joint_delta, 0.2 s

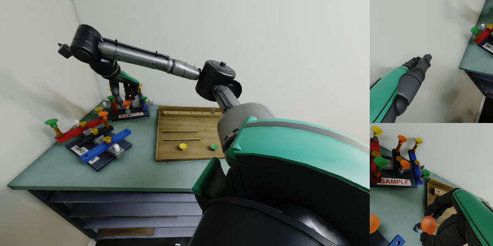R joints 111 53 -89 99 64 -114 106, 533 -314 1066, -1 0 -100, 34 -94 -1, 26, tips 15 25 124, 24 65 126, 6 66 126, -10 43 56, -22 42 51. L joints 120 51 -68 125 88 -105 71, 393 125 1190, 0 1 -100, -100 0 0, 29, tips 55 -104 74, 27 -143 97, 4 -154 102, -18 -145 97, -39 -121 88. Torso joints 238. Base. Head -55 31. Camera 111 -74 1306, 42 -70 -58, -81 -57 11

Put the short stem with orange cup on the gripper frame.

R564411418454561535535485t501511497i499494498m500496498r500499500l500500501 L510499498496506500498501t500500500i500501501m500501501r500500500l500498497 T496 B500500500
